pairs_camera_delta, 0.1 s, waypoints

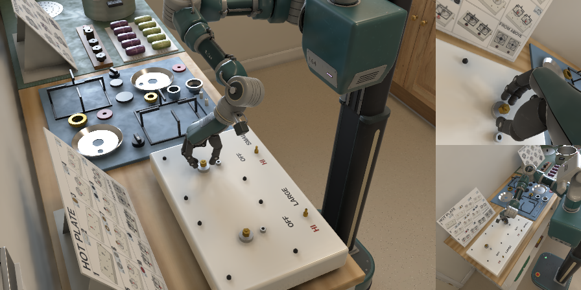R -36 41 1197, 2 75 66, -100 7 -4, 27, tips 15 26 124, 24 68 125, 6 67 126, -10 40 65, -21 39 58. Base. Camera 1767, -2 -76 -65

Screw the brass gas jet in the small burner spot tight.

position x=-1 y=-1 z=+1 rotation rx=-1.3 ry=-29.6 rz=-25.8 grip=+1 thumb thumb_x=+0 thumb_y=+0 thumb_z=+0 index index_x=+0 index_y=+1 index_z=+0 middle middle_x=+0 middle_y=+0 middle_z=+0 ring ring_x=+0 ring_y=+0 ring_z=+1 little little_x=+0 little_y=+0 little_z=+1 | base forward=+0 left=+1 turn_left=+0.0
